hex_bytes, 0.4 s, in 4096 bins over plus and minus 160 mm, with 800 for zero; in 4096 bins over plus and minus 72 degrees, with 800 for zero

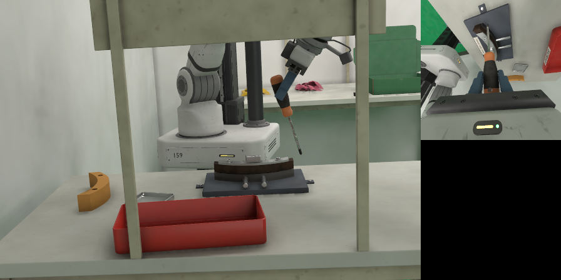R 159 171 1319, -47 84 26, -29 13 -95, 33. Camera 1255, -1 21 98, 100 6 0

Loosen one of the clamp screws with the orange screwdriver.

70063F80275369884BFFC
